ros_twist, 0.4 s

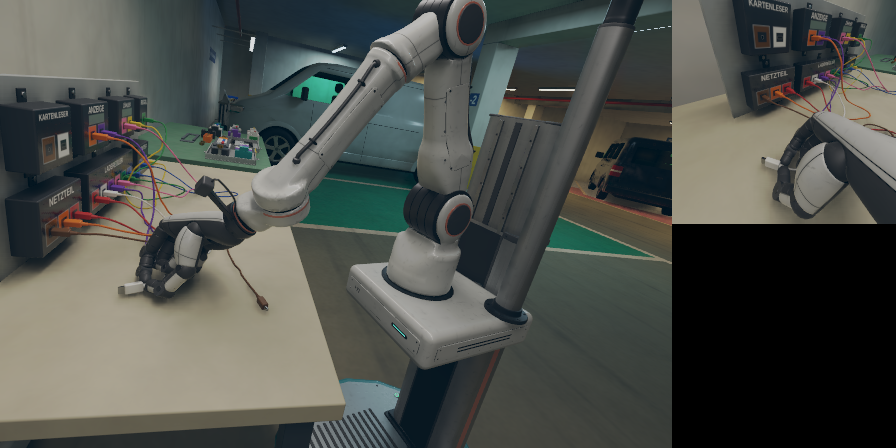R 622 -68 852, 52 15 -84, 28 -96 0, 0, tips 24 54 154, 26 77 158, 9 62 96, -14 58 85, -30 57 77. Base. Camera 647 534 1210, -50 -80 -31, -86 47 18

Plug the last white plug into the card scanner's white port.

twist: {linear: {x: -0.002, y: -0.001, z: 0.054}, angular: {x: 0.00, y: 0.00, z: 0.00}}
gripper: {position: 0.000}
thumb: {thumb_x: -0.002, thumb_y: -0.020, thumb_z: 0.012}
index: {index_x: -0.005, index_y: 0.020, index_z: 0.013}
middle: {middle_x: 0.000, middle_y: 0.003, middle_z: -0.012}
ring: {ring_x: -0.002, ring_y: 0.002, ring_z: -0.009}
little: {little_x: -0.001, little_y: 0.003, little_z: -0.007}
cmd_vel: {linear: {x: 0.000, y: 0.000}, angular: {z: 0.000}}
